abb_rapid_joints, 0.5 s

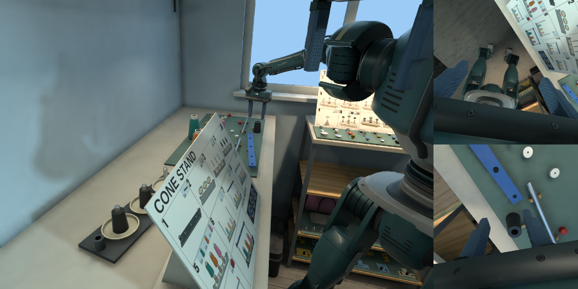R joints 87 138 -109 76 -81 70 -97, -56 -711 930, 1 1 -100, 56 -83 0, 52. L joints 127 14 -89 93 -53 97 -98, 352 -9 1257, 0 0 -100, 0 -100 0, 110. Torso joints 456. Base. Camera 635 187 1295, -43 -80 -42, -89 46 3
T_ROB_R: MoveAbsJ [86.5,137.7,-108.9,76.1,-81.4,70.4,-97.4], vmax, fine, tool0;
T_ROB_R: g_MoveTo 51.5;
T_ROB_L: MoveAbsJ [127.0,13.6,-89.0,92.7,-53.4,97.2,-98.1], vmax, fine, tool0;
T_ROB_L: g_MoveTo 110.0;
Set_torso [455.9];
Set_base [0.0,0.0,0.0];

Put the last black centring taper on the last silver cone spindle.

T_ROB_R: MoveAbsJ [90.2,133.7,-112.4,61.3,-80.2,70.4,-108.0], vmax, fine, tool0;
Set_base [0.1,0.2,0.0];
